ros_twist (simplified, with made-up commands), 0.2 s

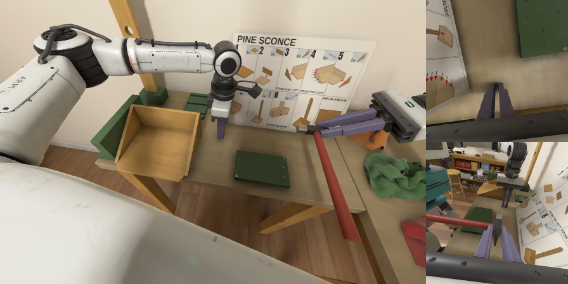R 501 -169 124, -18 85 -50, 98 20 0, 21. L 482 119 13, 0 0 -100, -99 -17 0, 10. Base. Head 20 52. Camera 141 26 414, 58 21 -79, 34 -94 0

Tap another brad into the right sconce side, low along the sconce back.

right_twist: {linear: {x: 0.000, y: 0.000, z: 0.000}, angular: {x: 0.00, y: 0.00, z: 0.00}}
right_gripper: {position: 0.000}
left_twist: {linear: {x: 0.000, y: 0.000, z: 0.000}, angular: {x: 0.00, y: 0.00, z: 0.00}}
left_gripper: {position: 0.017}
cmd_vel: {linear: {x: 0.000, y: 0.000}, angular: {z: 0.00}}
head: {pan: 0.00, tilt: 0.00}
